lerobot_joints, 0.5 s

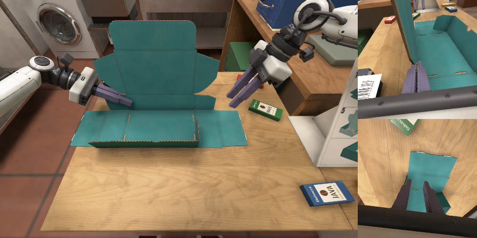R joints 97 47 -98 87 -66 73 -53, 515 -172 96, -1 40 -91, -100 0 2, 32. L joints 60 43 -61 58 129 -79 -88, 554 179 49, -2 -87 -49, -100 0 4, 2. Torso joints 299. Base. Head 0 52. Camera 145 0 462, 62 0 -78, 0 -100 0
{"right_j1.pos": 96.6, "right_j2.pos": 46.5, "right_j3.pos": -98.1, "right_j4.pos": 86.8, "right_j5.pos": -65.8, "right_j6.pos": 72.8, "right_j7.pos": -53.2, "right_grip.pos": 25, "left_j1.pos": 60.1, "left_j2.pos": 42.8, "left_j3.pos": -61.5, "left_j4.pos": 57.5, "left_j5.pos": 129.3, "left_j6.pos": -79.3, "left_j7.pos": -87.8, "left_grip.pos": 2, "t1.pos": 299.4, "forward.pos": 0.0, "left.pos": 0.0, "turn_left.pos": 0.0, "pan.pos": 0.0, "tilt.pos": 51.7}

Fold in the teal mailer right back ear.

{"right_j1.pos": 90.2, "right_j2.pos": 34.4, "right_j3.pos": -97.5, "right_j4.pos": 71.4, "right_j5.pos": -66.8, "right_j6.pos": 68.2, "right_j7.pos": -58.1, "right_grip.pos": 2, "left_j1.pos": 59.9, "left_j2.pos": 43.0, "left_j3.pos": -61.4, "left_j4.pos": 57.8, "left_j5.pos": 129.3, "left_j6.pos": -79.1, "left_j7.pos": -88.0, "left_grip.pos": 0, "t1.pos": 299.4, "forward.pos": -0.1, "left.pos": 0.0, "turn_left.pos": 0.0, "pan.pos": 0.0, "tilt.pos": 51.6}
